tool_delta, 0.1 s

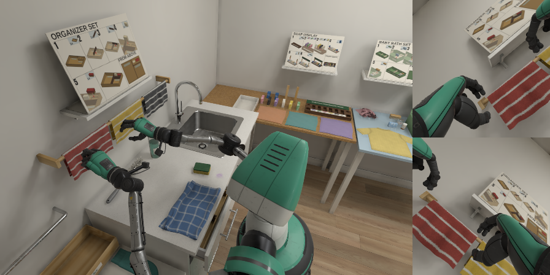R -341 615 862, -82 51 27, -51 -86 6, 38, tips 15 20 125, 24 73 125, 6 73 125, -10 40 66, -21 39 60. L -423 613 669, -77 51 38, 42 85 -31, 38, tips 15 -20 124, 24 -74 125, 6 -73 125, -10 -41 66, -22 -39 60. Base. Camera 1164, 1 59 81, 100 -1 0

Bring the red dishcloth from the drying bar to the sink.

R499504505500500500501t500499500i500500500m500500500r500500500l500500500 L499496505500500500499t500501500i500499500r500500500l500500500 B500500500
